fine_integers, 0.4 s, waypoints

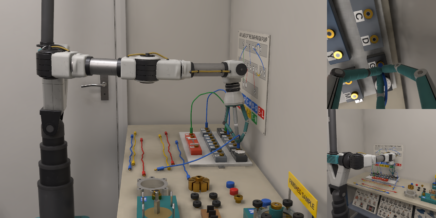R 795 -238 78, 11 -11 -99, 71 -69 16, 0, tips 0 -5 197, 7 2 199, -7 2 199. Base. Camera 350 -1933 583, 8 97 -21, 100 -8 0
79545,-23806,7760,27542,11705,896,0,0,-461,19679,679,202,19916,-714,190,19939,0,0,0

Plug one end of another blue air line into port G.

79457,-23788,7791,27550,11712,882,140,0,-436,19562,-210,-140,19415,200,-152,19444,-2,0,0
